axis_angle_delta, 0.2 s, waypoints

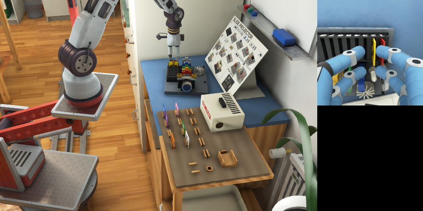R 636 400 108, 0 6 -100, -14 99 6, 15, tips 19 -15 146, 18 16 147, -18 16 147, -18 -15 146. Base. Camera 821 -1081 924, -14 78 -61, 99 17 -1

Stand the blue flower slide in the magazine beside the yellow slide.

position: 0.5 -3.0 3.0; rotation: -0.04 0.04 -1.00 5.7; gripper: 1.4; thumb: 0.0 0.0 0.0; index: 0.0 -0.1 0.0; middle: 0.0 0.0 0.0; ring: 0.0 0.0 0.0
base: 0.0 0.0 0.0
